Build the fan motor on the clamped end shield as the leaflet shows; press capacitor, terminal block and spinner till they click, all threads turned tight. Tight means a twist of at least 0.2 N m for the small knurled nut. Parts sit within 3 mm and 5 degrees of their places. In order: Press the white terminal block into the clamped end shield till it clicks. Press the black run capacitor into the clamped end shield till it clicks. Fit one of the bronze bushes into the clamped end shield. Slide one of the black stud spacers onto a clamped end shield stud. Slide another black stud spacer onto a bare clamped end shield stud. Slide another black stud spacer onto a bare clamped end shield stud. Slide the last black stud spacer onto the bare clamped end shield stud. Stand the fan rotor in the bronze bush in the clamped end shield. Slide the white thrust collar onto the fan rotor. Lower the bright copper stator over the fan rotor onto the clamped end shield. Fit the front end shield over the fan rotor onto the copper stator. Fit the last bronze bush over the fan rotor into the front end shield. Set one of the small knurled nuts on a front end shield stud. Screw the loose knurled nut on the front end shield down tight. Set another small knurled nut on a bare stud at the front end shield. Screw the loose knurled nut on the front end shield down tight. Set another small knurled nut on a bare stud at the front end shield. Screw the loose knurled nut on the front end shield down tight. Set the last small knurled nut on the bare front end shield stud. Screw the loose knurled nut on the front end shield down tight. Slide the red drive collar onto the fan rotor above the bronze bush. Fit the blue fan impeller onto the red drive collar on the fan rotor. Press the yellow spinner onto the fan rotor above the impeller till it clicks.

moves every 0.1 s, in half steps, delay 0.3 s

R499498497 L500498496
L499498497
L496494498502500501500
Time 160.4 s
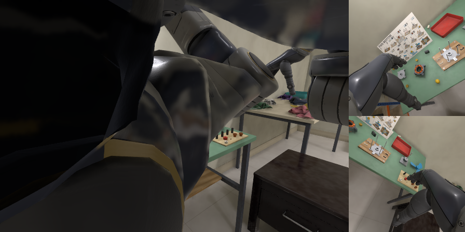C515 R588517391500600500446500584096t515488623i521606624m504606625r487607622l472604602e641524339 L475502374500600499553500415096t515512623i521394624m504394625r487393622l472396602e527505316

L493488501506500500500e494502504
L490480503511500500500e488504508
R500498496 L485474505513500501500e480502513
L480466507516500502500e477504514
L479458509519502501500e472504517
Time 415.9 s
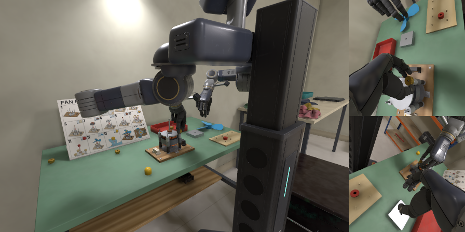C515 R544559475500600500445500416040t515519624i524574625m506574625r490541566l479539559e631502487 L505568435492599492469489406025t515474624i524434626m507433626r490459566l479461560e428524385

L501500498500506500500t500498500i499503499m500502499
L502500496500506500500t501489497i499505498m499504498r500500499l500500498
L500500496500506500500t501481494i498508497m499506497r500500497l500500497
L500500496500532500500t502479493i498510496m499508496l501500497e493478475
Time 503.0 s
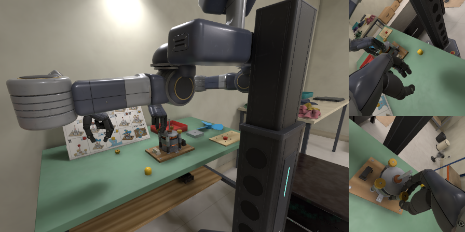C515 R480568437490599506553510416019t515528625i524563626m506561626r490540566l478539560e536516488 L428558388500600500404500471026t515474624i524432625m506432625r490460566l478461559e440511320

R501498498499614502500t503521493i498489496r500500497l500500498e568486540
R499498497497606501500r500500497l500500498e554464531
R498498499500596500500e539446522
R500498500500590500500r500501497l500501498e522442509
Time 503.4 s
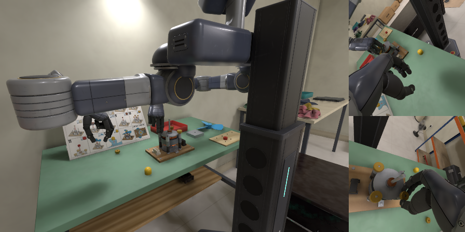C515 R480568438495599512501512401016t514530624i524562625m506560625r490540562l479539556e546517494 L428558388500600500404500471026t515474624i524432625m506432625r490460566l478461559e440511320

R501498498499584502500
R501498498499578502500e499436493
R500498500500578500500t504521493r500501498l500501498e483430482
R500498500500580500500
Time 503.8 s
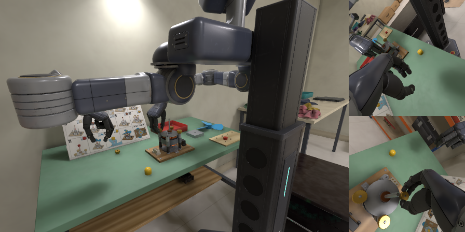C515 R480568438504599512433512427016t514530624i524562625m506560625r490540559l479540554e555506499 L428558388500600500404500471026t515474624i524432625m506432625r490460566l478461559e440511320

R500498500500580500500e465468475
R500498500500584500500t505521493r499501499
R500498500500598500500e439488460
R500498500500608500500
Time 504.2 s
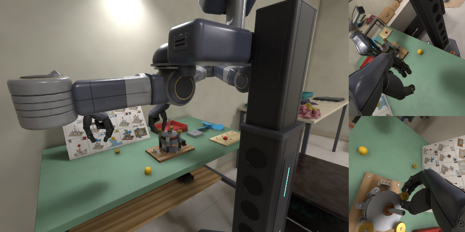C515 R480568438509599508403511477016t514530624i524562625m506560625r490542557l478541551e552494496 L428559388500600500404500471026t515474624i524432625m506432625r490460566l478461559e440511320

R500498500500614500500e426498444
R502498501501618498500
R502498501503618499500e433516441
R502498501503602499500
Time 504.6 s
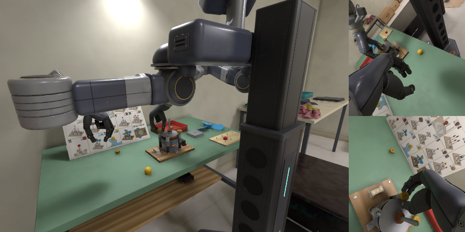C515 R480568438512599499412511546016t514530624i524561625m506560625r490542556l478541551e540491489 L428558388500600500404500471026t515474624i524432625m506432625r490460566l478461559e440511320

R503498499501558498500
R501498498501520498500
Rt507521493r500501500
hold
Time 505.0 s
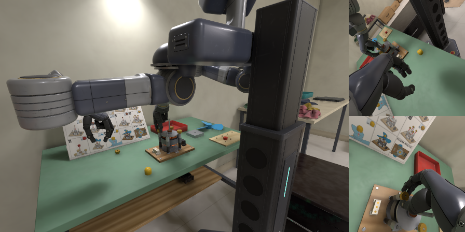C515 R480568438507599491475511596016t513530624i524561625m506560625r490542556l478541551e527494477 L428559388500600500404500471026t515474624i524432625m506432625r490460566l478461559e440511320

Rt504514496i499493498m500495498
R500498500500496500500t500503499i500498499m500499499r500499500
R498496499498480499500t499499500i500501500m500501500
R499490497498438499500t499498500i500502500m500503500e527480524
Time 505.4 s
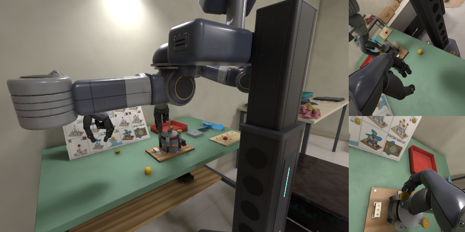C515 R480568438507599491483510598016t514530624i524562625m506560625r490543556l478541551e526494476 L428558388500600500404500471026t515474624i524432625m506432625r490460566l478461559e440511320

R499486497500400500500t500497500i500503500m500503500e548472541
R502490496500386500500e562478553
R503496497500384500500e571494559
R503498497500386500500t500501500m500502500r500500501l500500501
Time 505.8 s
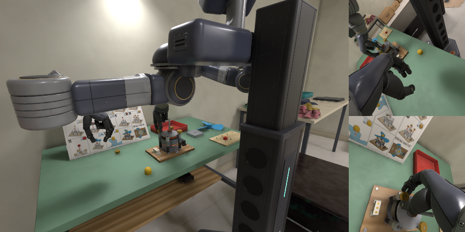C515 R480567438509599492462511592020t513528625i524563625m506563625r490542556l478541551e529492479 L428559388500600500404500471026t515474624i524432625m506432625r490460566l478461559e440511320

R503500497500390500500t501501500r500500503l500500503e568502545
R503500497500402500500i500501500r500499503l500499503
R503498497500414500500t501501500r500499507l501498505e544516529
R503498499497420501500t501501500
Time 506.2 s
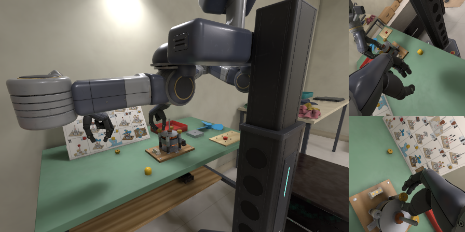C515 R480566438512599502405511531024t513526624i524565625m506565625r490542556l478541551e543490491 L428558388500600500404500471026t515474624i524432625m506432625r490460566l478461559e440511320

R503498499497422501500l500500503
R504500500500422500500r500500502l500500502
R504500500500420500500e502582512
R504500500500414500500
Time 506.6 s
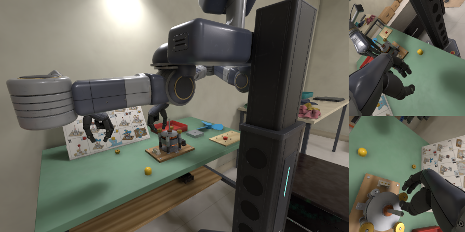C515 R480566437508599509407511464024t514527624i524566625m506566625r490541563l478539556e553493497 L428559388500600500404500471026t515474624i524432625m506432625r490460566l478461559e440511320

R506500500500406500500l501500501
R506500500500398500500r500500501e455542477
R504500500500390500500
R504504500502384501500e427510455
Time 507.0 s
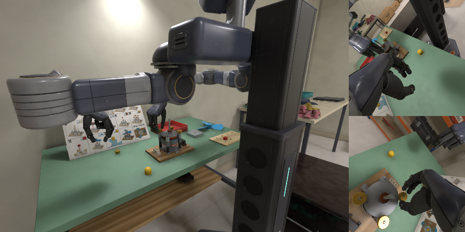C515 R480566437502599512445511417024t515527625i524566625m506566625r490541565l478539558e554509499 L428558388500600500404500471026t515474624i524432625m506432625r490460566l478461559e440511320

R506510500502384501500
R504508500500416500500e446496458
R504504500500464500500
R504500502
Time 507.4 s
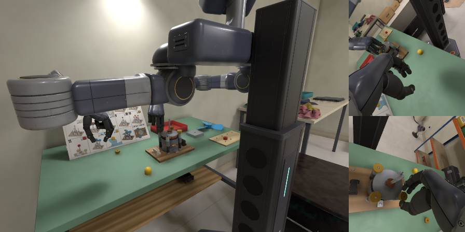C515 R480566437493599509523510403024t515527624i524566625m506566625r490541566l479539559e542515492 L428558388500600500404500471026t515474624i524432625m506432625r490460566l478461559e440511320

hold
Ri500499500m500499500
R503500499502502501500i500496500m500496500
R503500499502504501500
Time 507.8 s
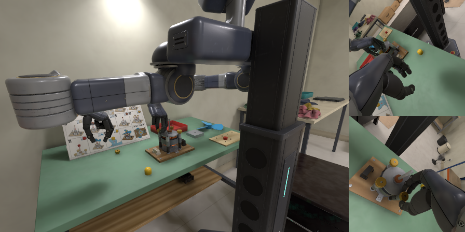C515 R480568437490599505557510418025t515526625i524566625m506566625r490541566l479539559e535515487 L428559388500600500404500471026t515474624i524432625m506432625r490460566l478461559e440511320

R502500501500506500500i500496500m500495500
R502498501500506500500i500496500m500495500
R502498501500506500500i500497500m500501500
R502500501500506500500t501508498i499498499m500498498
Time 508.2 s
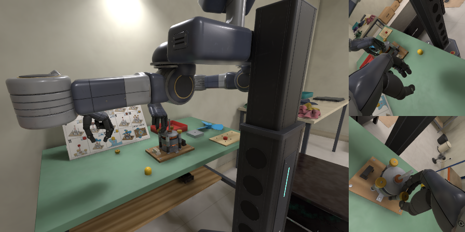C515 R480568437490599506556511418022t515526625i524563625m506563625r490541566l479539559e535515487 L428559388500600500404500471026t515474624i524432625m506432625r490460566l478461559e440511320

R502500501500538500500t501515496i498495498m500494497r500500497l500500498
R501500498502584501500t502517495i498493497m500492496e551502538
R501498498501610503500t502513497i499493498m500493498r500500497l501500497
R501498498499614502500r500500497e566486540
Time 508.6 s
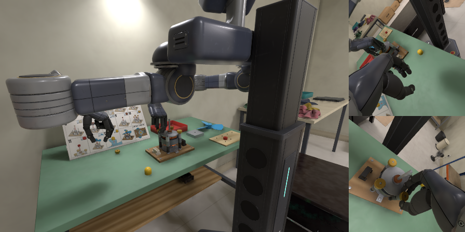C515 R480568437490599506552510415019t515527624i524562626m506562625r490541566l479539559e536515488 L428558388500600500404500471026t515474624i524432625m506432625r490460566l478461559e440511320

R498498499497608501500t502514496l501501498e558466532
R500498500499596502500t503516495i498492497m499492496r500500497l500500498e541444521
R501498498500588500500t503519494i498491497m499492496l500500498e526434511
R501498498500582500500r500501497l500500498
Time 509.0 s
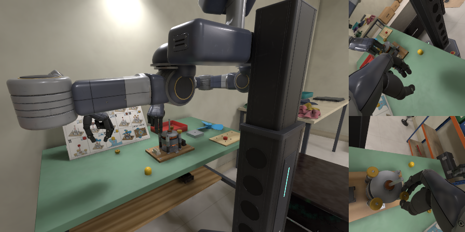C515 R480568438497599512482511402017t514529624i524561625m506561625r490541562l479539556e549514496 L428558388500600500404500471026t515474624i524432625m506432625r490460566l478461559e440511320

R500496500499578502500l500501498
R500498500499576502500t503516495i498492497m500493497r500501497l500501498e486432481
R500498500500578500500t503515496i498493498m500495498
R500498500500580500500t503517495m500494498r500501498l500501499e464458470
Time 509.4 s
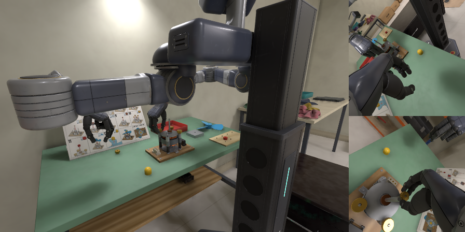C515 R480568438505599512424512436016t514530624i524561625m506560624r490541559l479540554e555501499 L428559388500600500404500471026t515474624i524432625m506432625r490460566l478461559e440511320

R500498500499584502500t503515496l500501499
R500498500500596500500t503517495i499492497r499501499e444484462
R499498502498606499500t504519494i498491497m500492497e432490451
R502498501500612500500
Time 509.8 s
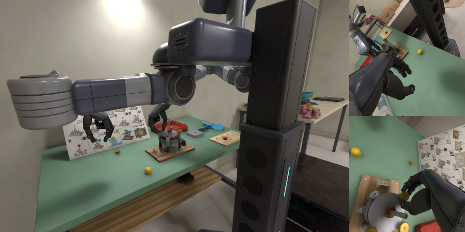C515 R480568438510599507401511489016t514529624i524561625m506560624r490542556l478541551e550489494 L428559388500600500404500471026t515474624i524432625m506432625r490460566l478461559e440511320

R502498501500616500500i498492497m500493497r500501500e429510441
R502498501501618498500
R504498502501610498500e446520448
R503498499501568498500
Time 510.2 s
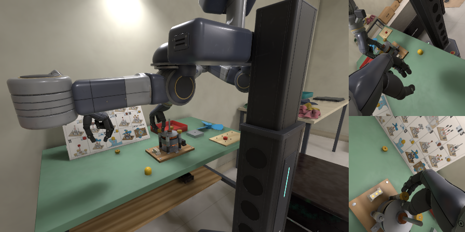C515 R480568438511599497421511560016t513529624i524561625m506560625r490542556l478542551e537488485 L428558388500600500404500471026t515474624i524432625m506432625r490460566l478461559e440511320

R503498499501526498500
hold
Rt506519494m500492496
Rt505514496i499494498m500494497
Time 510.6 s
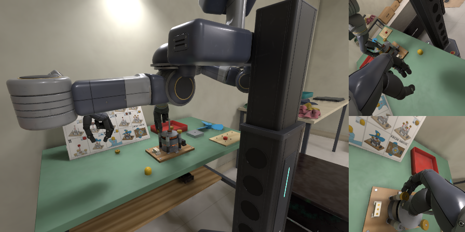C515 R480568438507599491481510598016t513530624i524560625m506561625r490543556l478542551e526491475 L428558388500600500404500471026t515474624i524432625m506432625r490460566l478461559e440511320

R501498498498498499500t501505499i500498499m500498499
R501496498498488499500t500499500i500501500m500501500
R501490498498448499500t500498500i500502500m500502500
R499486497500406500500t500498500i500502500m500502500e544476540
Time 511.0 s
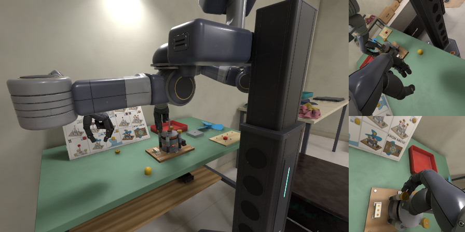C515 R480568438507599491483510598016t513530624i524561625m506561625r490543556l478542551e526491475 L428558388500600500404500471026t515474624i524432625m506432625r490460566l478461559e440511320

R502490496500386500500i500502500e560476550
R505496498501382498500t500499500e569488558
R505500498500386500500
R503500497498392499500t501501500i500501500m500502500r500498502l500499502e570508552
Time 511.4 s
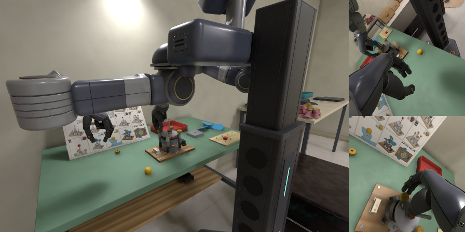C515 R479566438510599494448511585021t513527624i524563625m506563625r490543556l478542551e531488479 L428559388500600500404500471026t515474624i524432625m506432625r490460566l478461559e440511320

R503500497498404499500i500502500r500497504l500499503e557498534
R503498497499414502500t502501500r500498507l501497504
R505500498499420502500m501501500l501499505
R504500500498424499500r500500504e525538523
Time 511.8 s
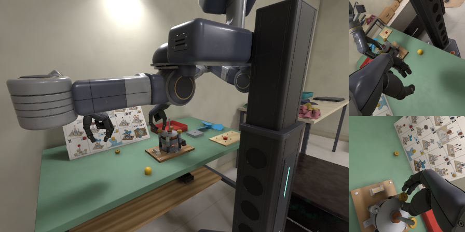C515 R480566438512599504402511516023t513526624i524564625m506564625r490543556l478541551e546487491 L428558388500600500404500471026t515474624i524432625m506432625r490460566l478461559e440511320

R502500501498426499500r500500502l500500503
R503498499499424502500r500500502e509588521
R504500500500418500500
R506500500500412500500
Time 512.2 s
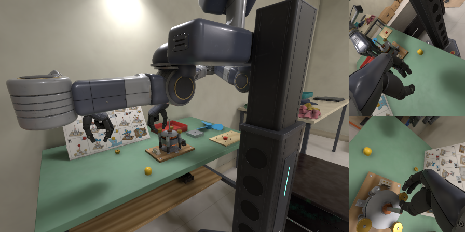C515 R480566437508599510411511456024t515527624i524566625m506566625r490540563l479539557e554491496 L428558388500600500404500471026t515474624i524432625m506432625r490460566l478461559e440511320

R505500498500404500500l501500501
R505500498502394501500e443536470
R506502500502386501500r500500501e433514462
R506506502500382500500
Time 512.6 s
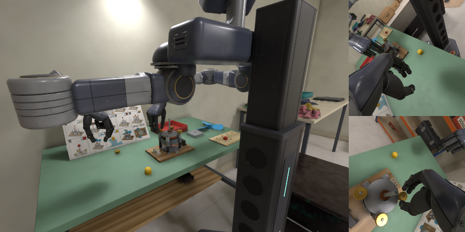C515 R480566438501599512453511413024t515527624i524566625m507566625r490540565l478539558e553508499 L428558388500600500404500471026t515474624i524432625m506432625r490460566l478461559e440511320

R504508502500396500500e432502451
R504506500500442500500e459498468
R504502500502482501500
hold
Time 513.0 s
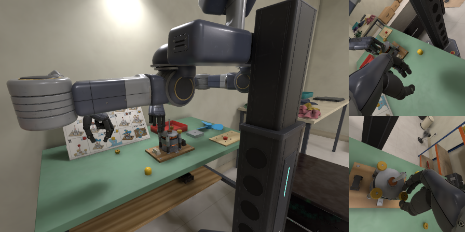C515 R480567438491599508533510406024t515527624i524566625m507566625r490540566l479539559e540514491 L428559388500600500404500471026t515474624i524432625m506432625r490460566l478461559e440511320

hold
hold
R502500501500502500500m500499500
R502500501500504500500t501500500i500497500m500496500
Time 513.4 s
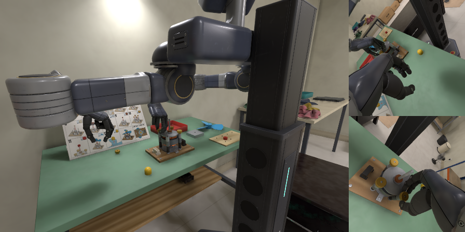C515 R480568437489599505557510418025t515526624i524566625m507566625r490540566l479539559e535514488 L428559388500600500404500471026t515474624i524432625m506432625r490460566l478461559e440511320

R503498499500506500500
R503498499502506501500i500496500m500496500
R503498499502506501500i500496500m500496500
R503500499500514500500m500495500
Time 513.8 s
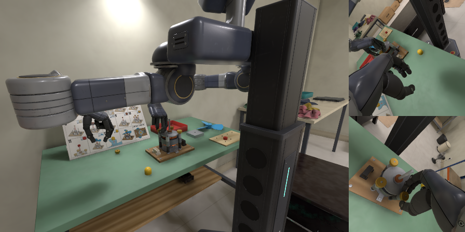C515 R480568438490599505555510417024t515526624i524565625m507565625r490540566l479539559e536514488 L428559388500600500404500471026t515474624i524432625m506432625r490460566l478461559e440511320

R502500501500552500500t500502500i500501500m499500500e530504523
R500500500500592500500t501510498i499498499m499498498r500500499l500500499e555500540
R499498502499612502500t501517496i498494498m499494497r500500497l500500497e568488545
R500498500499616502500t502519494i498491497m500491496
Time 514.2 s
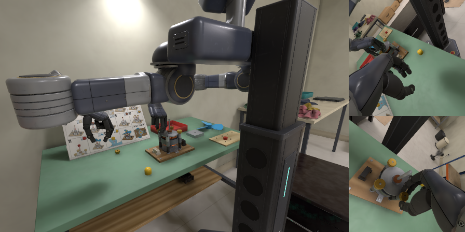C515 R480568437490599507550511414020t515526624i524561625m507561626r490540566l479539559e537514488 L428558388500600500404500471026t515474624i524432625m506432625r490460566l478461559e440511320

R499498497499606502500i498490497r500500497l501500497e553456528
R499498497499594502500t503518495i498488497m500491497r500500497l501501498e533430514
R501496498499586502500l501501498
R500496500500580500500t503519494r500500497l500500498
